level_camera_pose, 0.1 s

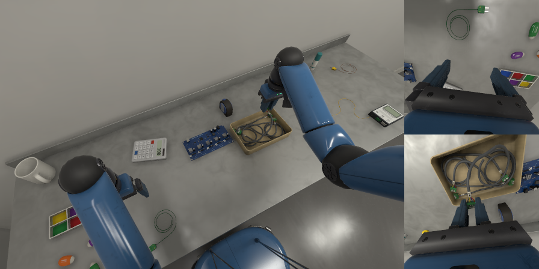R 231 563 477, -2 100 8, -94 1 -34, 19. L -248 550 121, 0 100 0, -90 0 -44, 94. Base. Camera 1532, -4 84 53, 100 5 0
R558641369498600508406501466019 L438637280500600500410500456094 B500500500

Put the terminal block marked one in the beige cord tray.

R557652369499600503406500466000
